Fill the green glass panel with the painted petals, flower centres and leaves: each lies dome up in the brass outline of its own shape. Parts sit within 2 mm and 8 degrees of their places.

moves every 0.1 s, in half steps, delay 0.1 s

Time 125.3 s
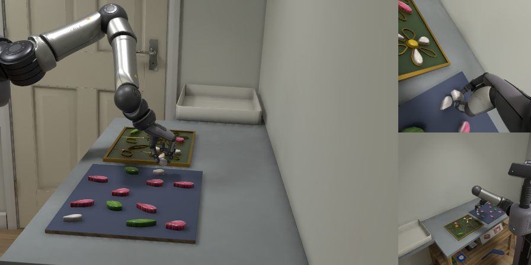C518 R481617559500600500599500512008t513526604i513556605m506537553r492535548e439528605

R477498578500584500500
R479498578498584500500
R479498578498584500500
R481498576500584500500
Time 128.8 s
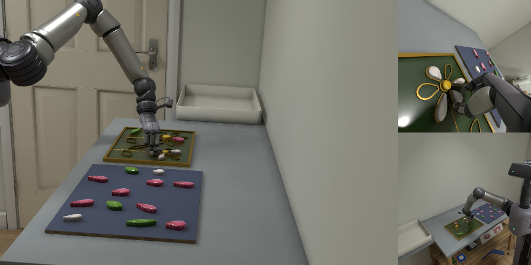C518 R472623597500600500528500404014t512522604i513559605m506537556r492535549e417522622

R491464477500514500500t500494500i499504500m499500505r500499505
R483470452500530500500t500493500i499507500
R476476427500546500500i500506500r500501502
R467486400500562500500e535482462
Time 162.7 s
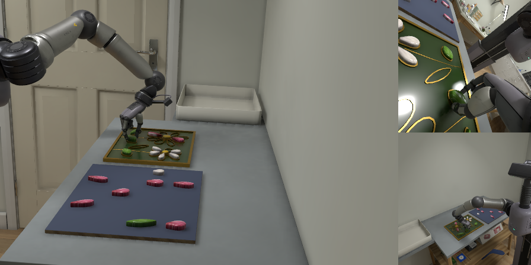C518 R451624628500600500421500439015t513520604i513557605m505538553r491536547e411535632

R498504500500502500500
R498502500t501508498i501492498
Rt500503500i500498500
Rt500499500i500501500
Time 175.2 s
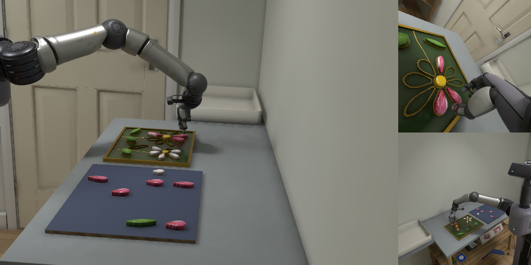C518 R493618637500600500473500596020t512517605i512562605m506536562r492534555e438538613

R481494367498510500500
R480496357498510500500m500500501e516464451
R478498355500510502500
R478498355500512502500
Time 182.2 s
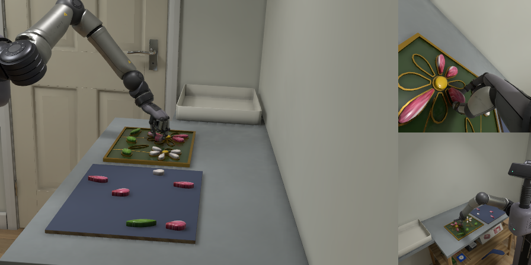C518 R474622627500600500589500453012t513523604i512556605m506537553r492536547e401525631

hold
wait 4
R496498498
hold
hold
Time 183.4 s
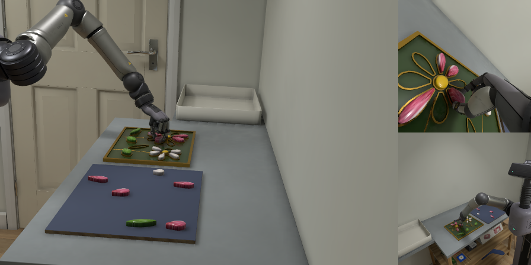C518 R474623627500600500588500453012t513523604i512556605m506537553r492536547e402525631

R498502500500504500500
R498504500
R498504500
R498504500
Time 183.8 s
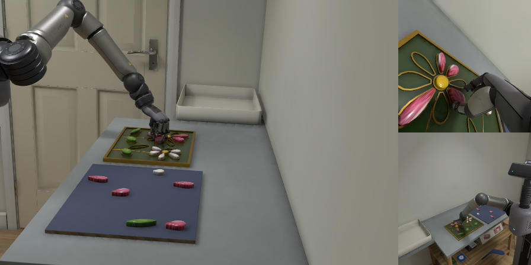C518 R474624627500600499587500452012t513523604i512556605m506537553r492536547e402526631

Rt500507499i502492498
Rt500503500i500497500
Rt500499500i500501500
Rt500498500i499502500
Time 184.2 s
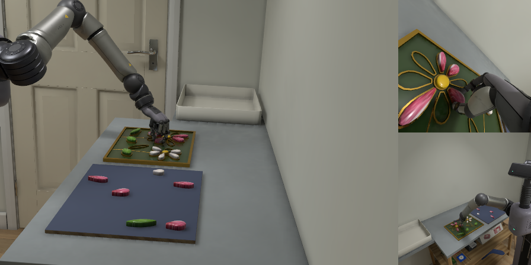C518 R474625627500600500587500451013t512522605i513557606m506537553r492536547e402526632

Rt500497500i500503500
Ri500503500
Rm500500501r500500501
Rm500499505r500499504
Rt500499500m500500505
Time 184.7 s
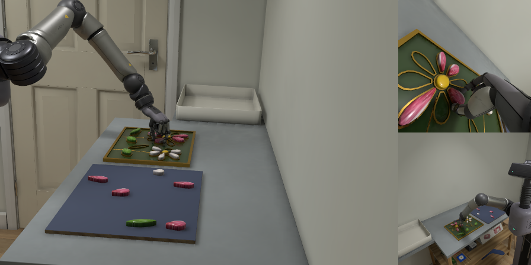C518 R474625627500600500587500451018t512519604i512560605m506537553r492536547e402526632

Rm500500505r500499505
R498496500m500500505r500499505
R498484500
R498470498
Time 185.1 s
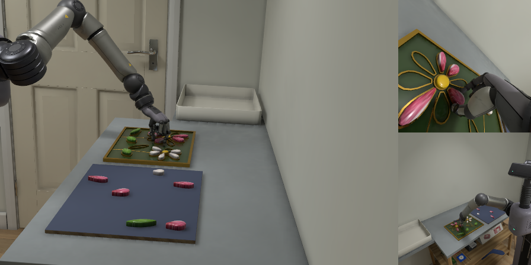C518 R474625627500600500587500451018t512518604i512561605m506537560r492534553e402526632

R499464490500504500500r500500501
R503464476500508500500
R512470451500518500500
R521476426500526500500
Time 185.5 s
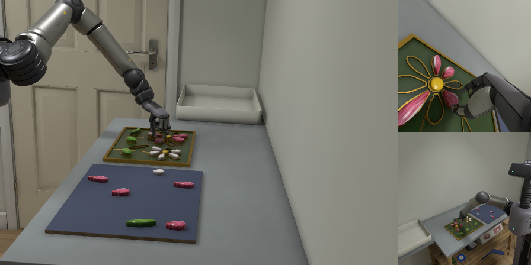C518 R475620625500600500586500450018t512518604i512561605m506537562r492534555e401522630

R528484398500536500500
R532492377500544500500
R536496363500550500500e570498466
R538498357500552500500e577500460
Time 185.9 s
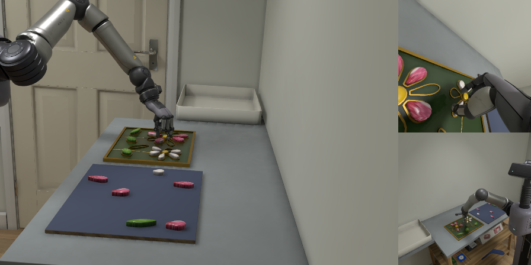C518 R479616610500600500575500434018t512518604i512561605m506537562r492534555e408520626

R539498355498552498500e580504455
R539498355498552498500e580510451
R539498355498552500500
R539498355500552500500
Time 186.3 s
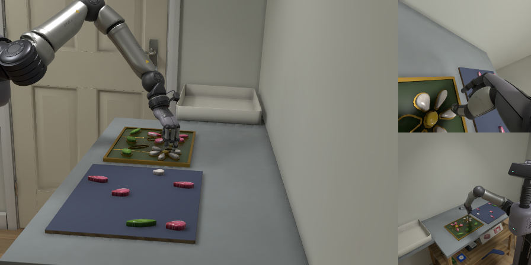C518 R486616585500600500551500414018t512518604i512561605m506537562r492534555e421520618

R539498355500552500500
R536500357500552498500
R533502367498548498500
R530508381498542500500
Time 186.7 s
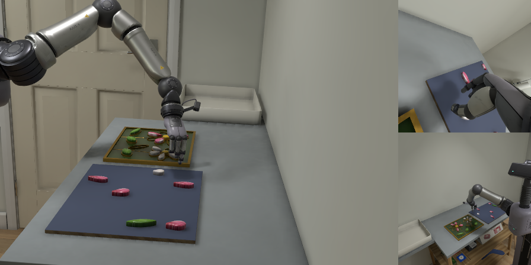C518 R494617559499600501521501402018t512518604i512561605m506537562r492534555e436523606

R525512404498534500500
R518516430500526500500
R511514457500516498500
R504510480
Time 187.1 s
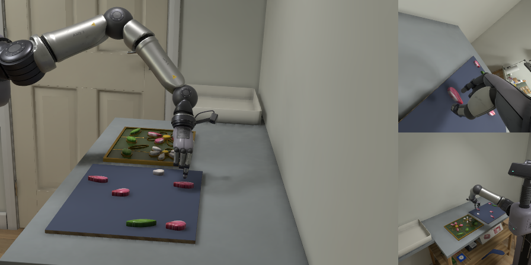C518 R498619541499600500498500400018t512518604i512561605m506537562r492534555e445530595

hold
R498502500
hold
hold
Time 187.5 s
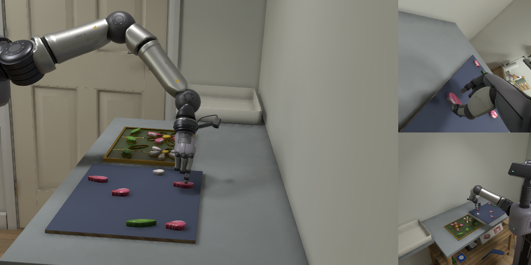C518 R499620538500600500495500400018t512518604i512561605m506537562r492534555e446532593

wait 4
R498498502
hold
hold
hold
R500506502t500501500i500498500
R500514502500502500500t501506499i501494499
R498518502t500501500i500499500
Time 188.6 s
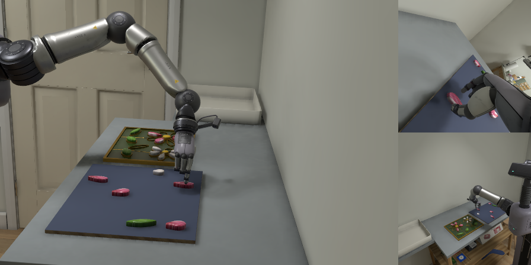C518 R499621539500600500495500400018t512518604i512561605m506537562r492534555e446532593

R498518502t500501500i500499500
R498512502i500501500
R498508502t500503500i500496500
Rt500504500i500495500
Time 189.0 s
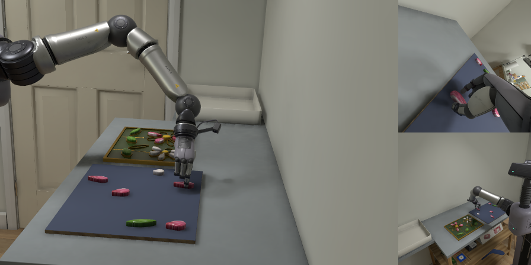C518 R499624539500600500494500400015t513520604i513558605m506537562r492534555e447534593

Rt500505500
Rt500504500i500495500
Rt500504500
Rt500502499i500497499
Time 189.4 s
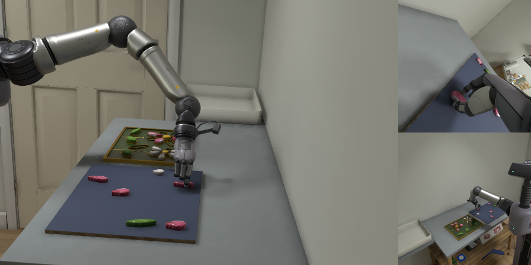C518 R499625539500600500494500400008t513525605i513554606m506537562r492534555e447535593

Rt500506498i501493497m500500499r500500499
Rt501511497i502489496m500500497r500500497
R498496500
R498482502t501511497m500500497
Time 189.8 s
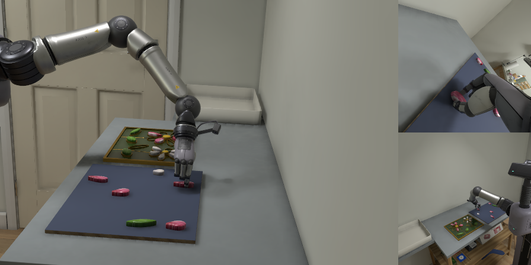C518 R499625539500600500494500400007t513525604i513552605m506537560r492534553e447535593

R497468508500498500500m500500497r500500498
R495460524500492500500r500500498
R493462543500486500500
R492470574498478500500m500500497r500500498
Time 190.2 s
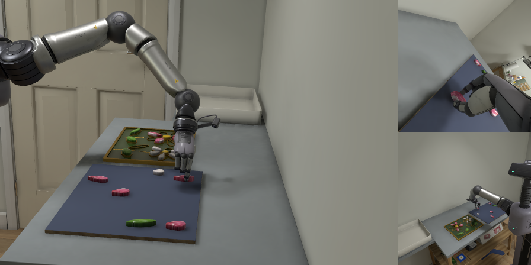C518 R499620541500600500497500400007t513525604i513552605m506537557r492534551e446532594

R488480601498472500500
R486488627500464500500e448474565
R482494641500460500500m500501498r500501498e444478566
R481496649500456500500
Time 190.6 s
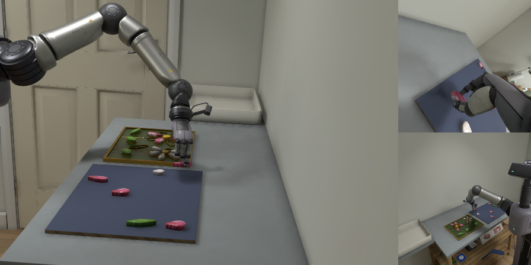C518 R497617559500600500515500401007t513526604i513552605m506537554r492534549e439527604

R481498651500456502500
R481500653502456502500
R479500651502456500500r500501499
R481498651500456500500
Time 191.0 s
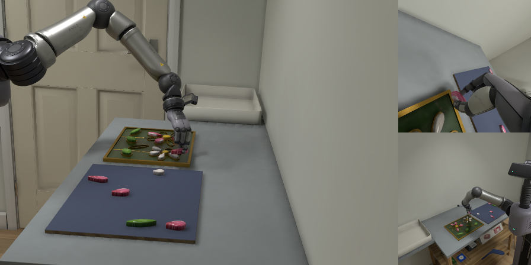C518 R494617586500600500540500409007t513526604i513552605m506538553r492535548e428525616

R481498651500456500500
R481498651500456500500
R481498651502456500500
R481498649502454500500
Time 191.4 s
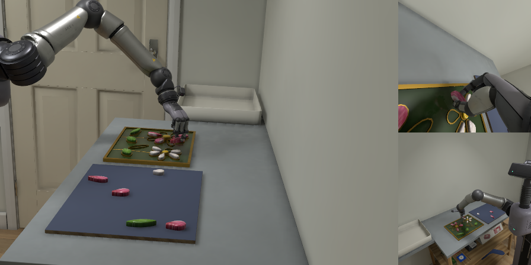C518 R491617612500600499563499423007t513526604i513552605m506538553r492536547e418526624

R481500649502456500500e471512521
R480504641500458500500
R482508627500464500500
R485516599500470500500
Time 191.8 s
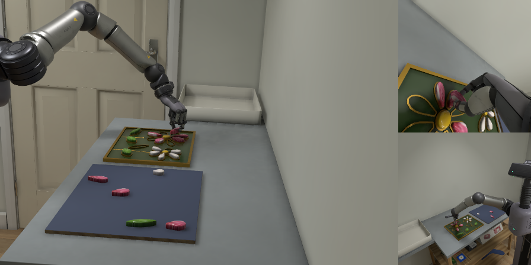C518 R488617638500600499581500442007t513526604i513552605m506538553r492536547e412528629

R489520575502478500500
R493522543502486500500
R496520522
R497516506
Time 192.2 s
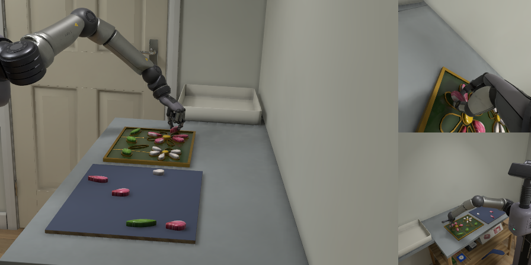C518 R487621650499600499588500453007t513526604i513552605m506538553r492536547e411533632

R498512500
hold
hold
R498498500
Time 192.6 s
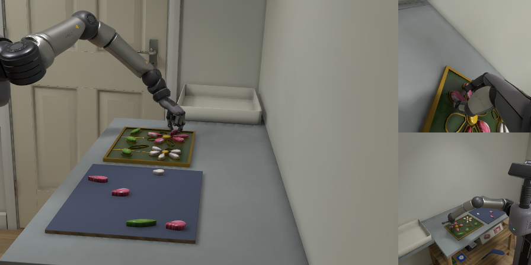C518 R487623651499600500588500453007t513526604i513552605m506538553r492536547e411535632

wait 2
R498500498500504500500
R498500498500506500500
R500504498500506500500
R498504500
R498504500
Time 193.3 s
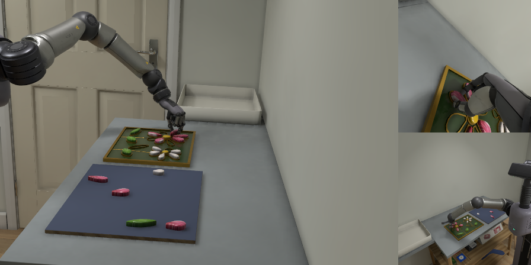C518 R487624651499600500587500451007t513526604i513552605m506538553r492536547e412536632

R498502500t502508498i501493498
Rt500503499i500498499
Rt500499500i500501500
Rt500498500i500502500
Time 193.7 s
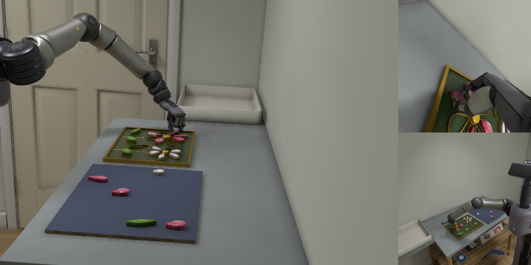C518 R487625651499600500587501450008t513525604i513553605m506538553r492536547e412537632

Rt500497500i500503500
Rt500498500i500502500
hold
Rt500499500i500501500m500499504r500499504
R496496500i500501500m500498506
R496484500i500501500m499498506r500499504
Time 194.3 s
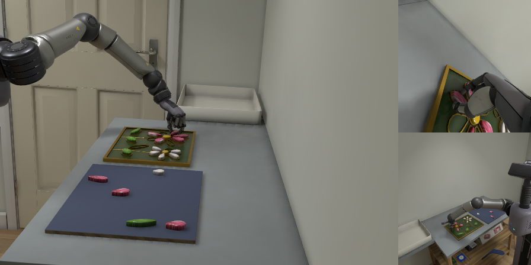C518 R487625651499600500587501450012t513522604i513556605m506538554r492536547e412537632

R496470498i500501500m499500505r500499505
R497462488500504498500
R497462473500508498500t500495500i499505500m500500502r500499503
R494468449500516500500m500500502r500500502
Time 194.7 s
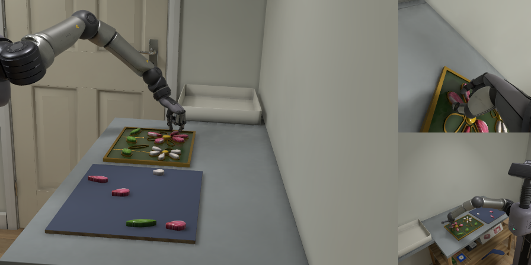C518 R487621650500600500587500450013t512521604i513557605m505536560r492534554e411534632

R492474425500522500500i500504500
R490484394500530500500
R488490372500536500500
R488496358500540500500
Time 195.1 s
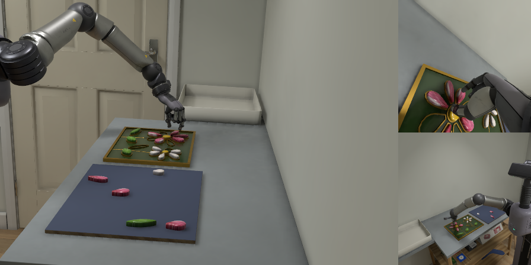C518 R486617639500600500580500440020t512517604i513562605m505536562r492534556e410528630

R487496352500542500500
R487498350498544500500e525476473
R487498350498544500500e532478469
R487498350498544500500
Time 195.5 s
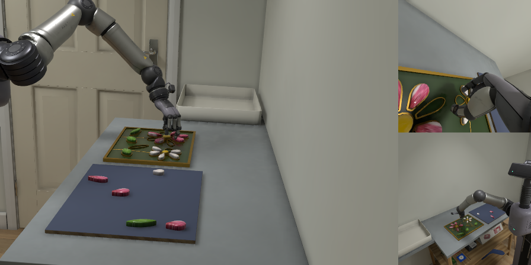C518 R484616613500600501563500422020t512517604i513562605m505536562r492534556e412523626

R487498350500544500500
R487498350500544500500
R487498352498542500500
R488502362498540500500
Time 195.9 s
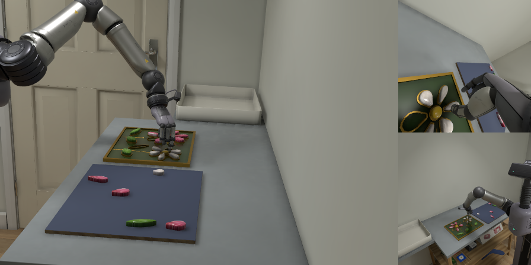C518 R482617587500600501540501408020t512517604i513562605m505536562r492534556e419520620

R488508376498536500500
R489514400500528500500
R492516425500520500500
R495514455498512500500
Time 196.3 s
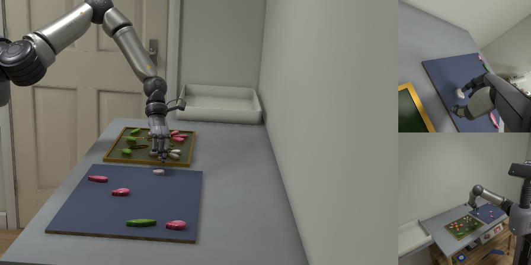C518 R481618564500600500518500402020t512517604i513562605m505536562r492534556e428521613

R497510477498506500500
R499506494
hold
hold
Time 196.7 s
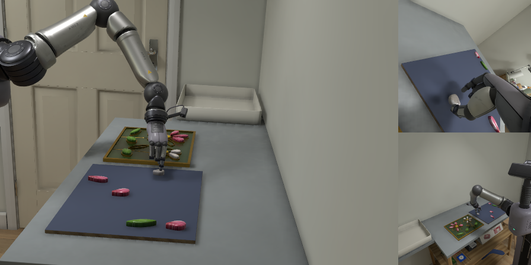C518 R480620558500600500513500401020t512517604i513562605m505536562r492534556e432523611

hold
R498506500t500502500i500498500
R498514500500498500500t500505500i500497500r500500499
R498520500t500501500r500499500
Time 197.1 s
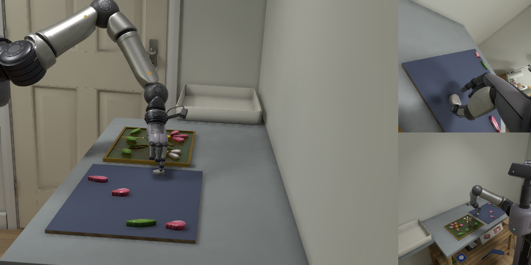C518 R480621558500600500513500401019t512518604i513562605m505536562r492534556e432523611

R498518500t500503500i500497500r500500499
R498512500t500499500i499500500r500500501
R498508500t500503500i499497500
Rt500504500i500496500
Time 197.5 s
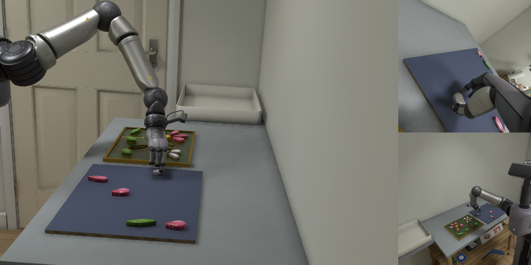C518 R480624558500600500514500401016t512520604i513559605m505536562r492534555e433526611

hold
Rt500504500i500495500
Rt500502500i500497500
Rt500503499i500496499r500500499
Rt501507498i502493498m500500498r500500497
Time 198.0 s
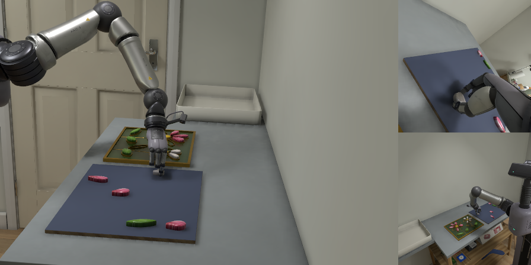C518 R480625558500600500514500401010t513523605i513556606m505536562r492534556e433526611

Rt501510497i502490497m500500497
R498496502
R498482502500498498500t501511497i501490497m500500497r500500498
R499468506500496498500m500500497r500500498
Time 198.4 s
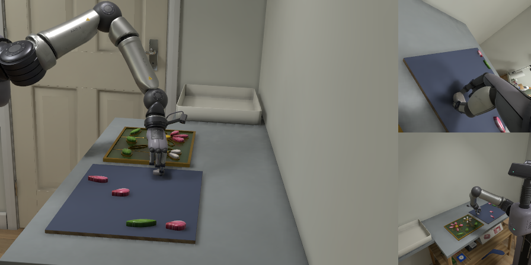C518 R480625558500600500514500401008t513525604i514554605m505536560r492534553e433526611

R500460520500486500500r500500498
R500462538500474500500m500500497r500500498
R501470563500456500500
R502480585500442500500m500500497r500500498
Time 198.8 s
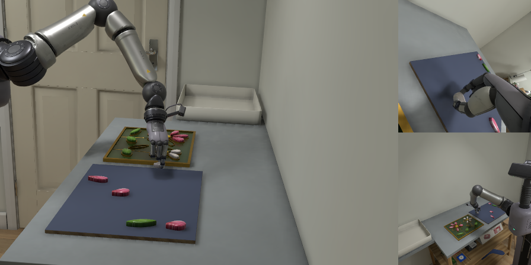C518 R481619561500600500521500402008t513525604i513554605m505536557r492534551e429522612

R504490607500428500500
R506494621500418500500
R505498629500412500500m500501499r500501498
R505500629500412500500
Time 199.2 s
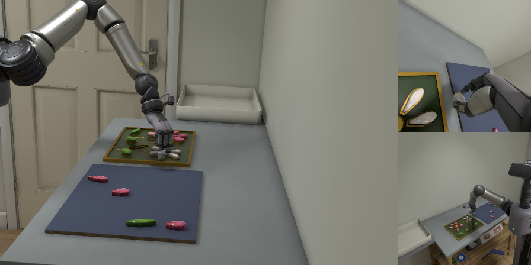C518 R482617578500600500558500418008t513525604i513554605m505536554r492534549e420518617

R505504619500416500500
R506508607502424500500
R504514587502440500500r500501499
R503520565502456500500
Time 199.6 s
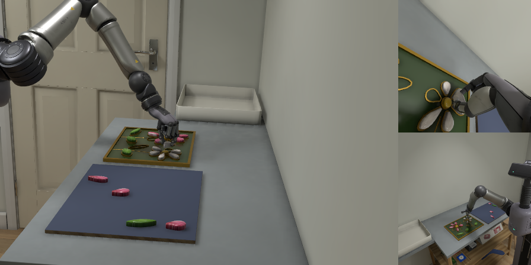C518 R483617599500600499591500458009t513525604i513554605m505537553r492535547e414517621

R500522538500474500500
R498522520500486500500
R497518506
R498512502
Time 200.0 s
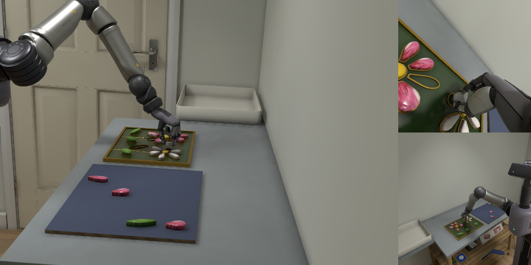C518 R484621608500600499597500477009t513525604i513554605m505537553r492536547e415520622

hold
hold
hold
R498500500
R498502500500502500500
